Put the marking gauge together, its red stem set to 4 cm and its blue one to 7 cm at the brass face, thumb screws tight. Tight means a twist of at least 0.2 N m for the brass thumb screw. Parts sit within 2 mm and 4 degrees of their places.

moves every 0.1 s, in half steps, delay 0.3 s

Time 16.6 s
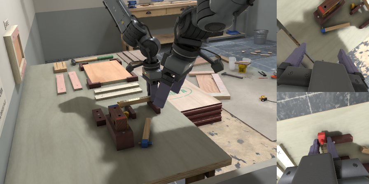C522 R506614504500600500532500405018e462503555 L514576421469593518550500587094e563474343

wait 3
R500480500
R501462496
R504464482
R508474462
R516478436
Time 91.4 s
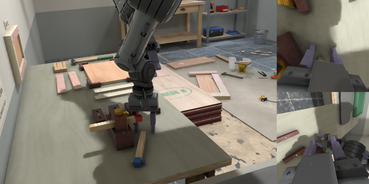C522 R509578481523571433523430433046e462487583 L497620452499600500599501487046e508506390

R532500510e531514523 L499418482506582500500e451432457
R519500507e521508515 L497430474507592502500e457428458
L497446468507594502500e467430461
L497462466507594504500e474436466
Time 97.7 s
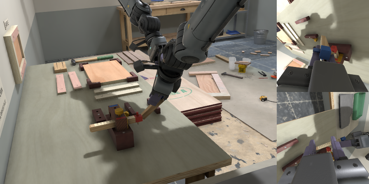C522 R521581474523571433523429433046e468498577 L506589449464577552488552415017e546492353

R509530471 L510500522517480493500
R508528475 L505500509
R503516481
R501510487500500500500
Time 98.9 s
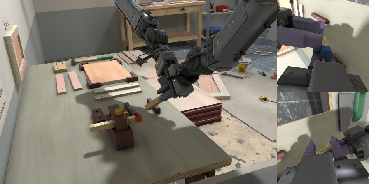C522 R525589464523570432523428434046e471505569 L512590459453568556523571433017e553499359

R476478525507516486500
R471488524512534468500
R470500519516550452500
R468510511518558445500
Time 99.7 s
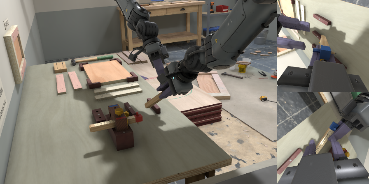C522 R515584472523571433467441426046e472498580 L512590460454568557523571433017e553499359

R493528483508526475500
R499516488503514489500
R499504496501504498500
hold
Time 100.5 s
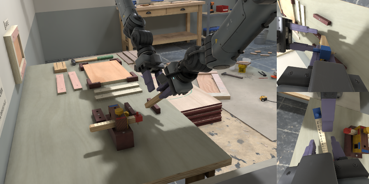C522 R510591470522571433424470443046e474502578 L512590460454568557523571433017e553499359

R509522479502498499460
R505514488502498499460
R501506496500500500460
hold
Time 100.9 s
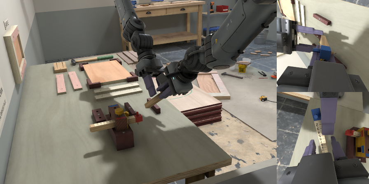C522 R512595465524571434423472442046e475506572 L512590460454568556523571433017e553499359

R501500502500500500460
R500500500500500500471
hold
hold
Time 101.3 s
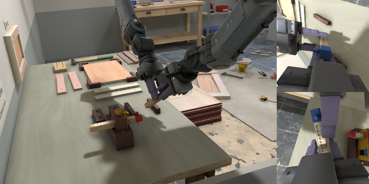C522 R513597464524572434424472442022e475506571 L512590460454568557523571433017e553499359

L500500500500500500523
hold
hold
hold
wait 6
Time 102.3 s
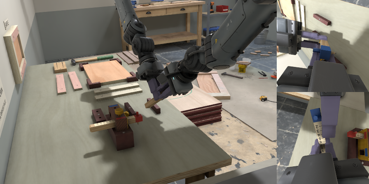C522 R513597464524571434424472442017e475506571 L512590460454568557523571433017e553499359

L503496497
L514478484
R498500499501498502500 L528460467
R493506496509486516500 L534452458
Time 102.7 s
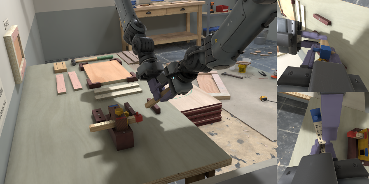C522 R513597464524572435424472442017e475506571 L512590460454568557523571433040e553499358

R486512493515472531500 L530454459501496498540
R481514491521460540500 L520466466508480483540
R479516493526454543500e455496427 L512482470514460467540
R479514493528450540500 L503492466518442454540
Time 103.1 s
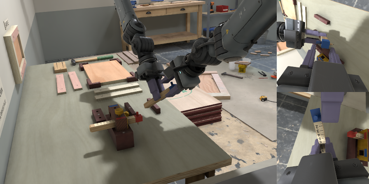C522 R512598464523576439431469435017e472506567 L518581453454569556524571433040e559489351

R478514496528448536500 L497496459521432449540e507476486
R478514496529446531500 L492496456521426449536
R480512495531446529500 L492498455522424451500
R480512495532448525500 L493500452520422453500
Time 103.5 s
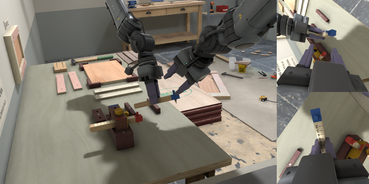C522 R507601462514591462469467411017e463505550 L521577445456575549562565457066e563483347

R482510495530450519500 L493498450519418455500
R484508496526460514500 L489498451518416458500
R488506495521470509500 L489500451517416462500
R493504498512484505500 L490500449514416467500
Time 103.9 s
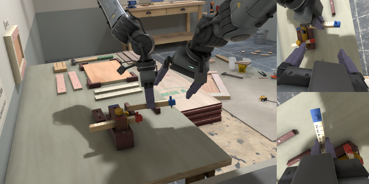C522 R502604461505599487514487402017e462505528 L519577435460584536592538513094e565478345

L491498451513420472500e495480491
L491498459511434478500
L493498467508452483500
L499500482504474491500
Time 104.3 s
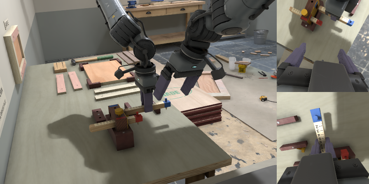C522 R500605461499600500533500405017e464504519 L517576424465591523571510570094e566474343

R502500499
L499500502500498500500
hold
L500500500
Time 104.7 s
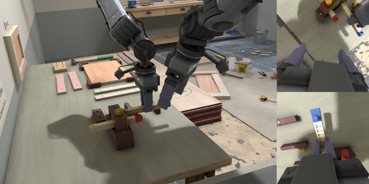C522 R500605461500600500532500405017e464504519 L516576418468593517547500588094e565472342

hold
R491500496
R479500493498500499500
R475498492
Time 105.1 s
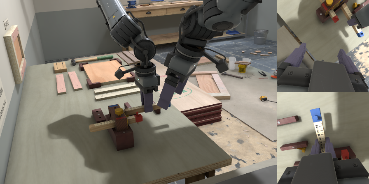C522 R500605461500600500532500405017e464504519 L516576418468593517547500588094e565472342

R475500492
R473500491
R461500488
R455500485
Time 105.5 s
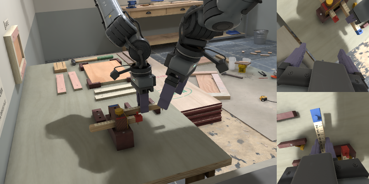C522 R496605459500600499532499405017e462503519 L516576418468593517547500588094e565472342

R454500483
R459500486
R468500490
R484500494
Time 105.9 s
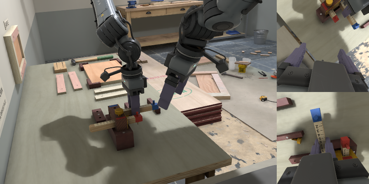C522 R486605456500600499532499405017e460500518 L516576418468593517547500588094e565472342

hold
hold
hold
R500500500500500500517
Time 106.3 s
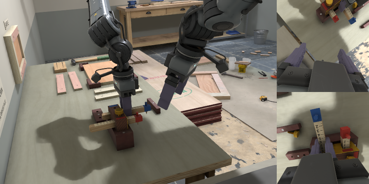C522 R482605455500600499532499405017e459499517 L516576418468593517547500588094e565472342

hold
hold
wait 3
R511500503
R530500511
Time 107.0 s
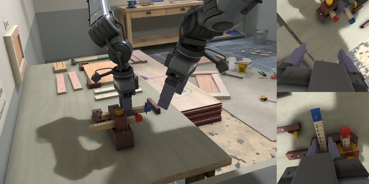C522 R482605455500600499532499405034e459499517 L516576418468593517547500588094e565472342

R543500515
R543502515
R530500511
R512500505
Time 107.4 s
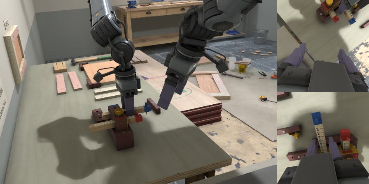C522 R486605456500600499532499405034e460501518 L516576418468593517547500588094e565472342

hold
R500500500
hold
R500500500500500500466
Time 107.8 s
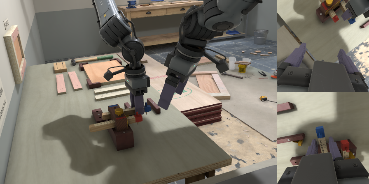C522 R492605458500600499532499405034e461502519 L516576418468593517547500588094e565472342

hold
R500500500
hold
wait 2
R495500497
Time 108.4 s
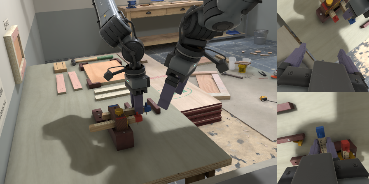C522 R492605458500600499532499405017e461502519 L516576418468593517547500588094e565472342

R484500494502498499500
R475500492
R475500490501498498500
R481500493
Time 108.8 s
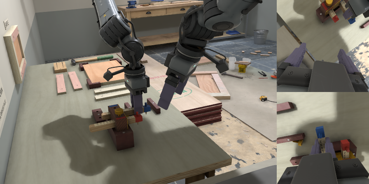C522 R490605457500600500533500405017e461501518 L516576418468593517547500588094e565472342

R491500496
hold
hold
R500500500500500500521
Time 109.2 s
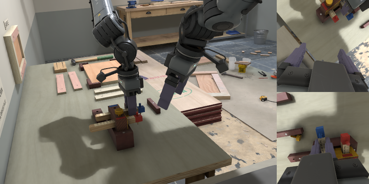C522 R486605456501600500533500406017e460500517 L516576418468593517547500588094e565472342

hold
hold
hold
hold
hold
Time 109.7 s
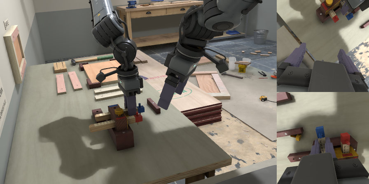C522 R486605456501600500533500406031e460500517 L516576418468593517547500588094e565472342

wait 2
R500474500500500500483
R500448500499502498500
R494452508500508492500e476482517
R489474520500516485500
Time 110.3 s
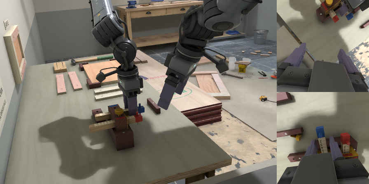C522 R486602456501600500533500406038e459500518 L516576418468593517547500588094e565472342

R480504541501526473500
R471530560501536465500
R464548572502538462500
R464556572505534465500
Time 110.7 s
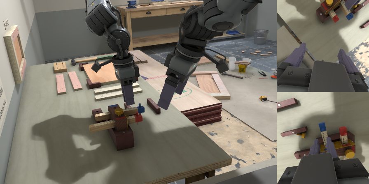C522 R484596460513599499521497402021e455497526 L516576418468593517547500588094e565472342

R467550561505526472500
R475536546504518478500
R485520527503510489500
hold
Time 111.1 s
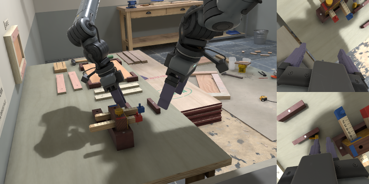C522 R476607475538593496495498400021e456500538 L516576418468593517547500588094e565472342

hold
hold
R506514498500506500500
R512528499502510499500
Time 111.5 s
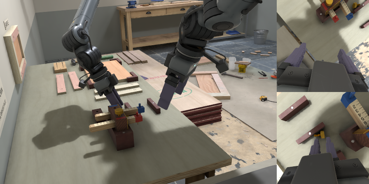C522 R474610479542591495491499400021e457500538 L516576418468593517547500588094e565472342

R516534500
R514530498500502500500
R508518498
hold
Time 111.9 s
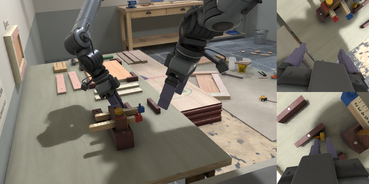C522 R476615479542590494486500401021e459503536 L516576418468593517547500588094e565472342

R500500500
R500500500501500502479
hold
hold
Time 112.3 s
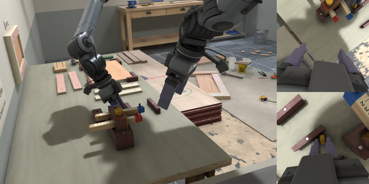C522 R477617478542590494486500401021e461504535 L516576418468593517547500588094e565472342

hold
hold
hold
hold
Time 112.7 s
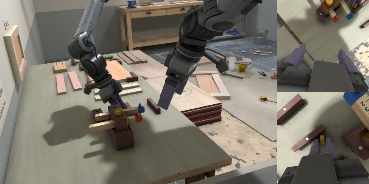C522 R477617478541591494486500401017e461504535 L516576418468593517547500588094e565472342

hold
R500470500
R500444500498502501500
R496448495486504504500
R498460486474508509500
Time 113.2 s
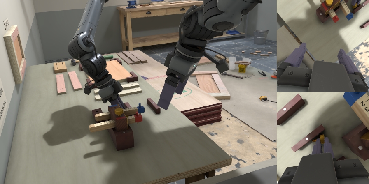C522 R478615478541591494486500401011e460503537 L516576418468593517547500588094e565472342

R500466477462512514500
R496466470453514517500
R495464466451516519500
R495462466452516521500
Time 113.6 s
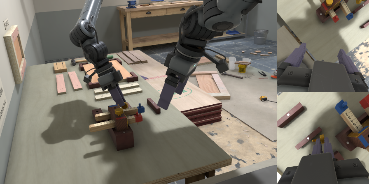C522 R477605475534591476481482404011e459500554 L516576418468593517547500588094e565472342

R494462464452516521500
R492462465452518521500
R492464465452518523500
R493464467452518523500
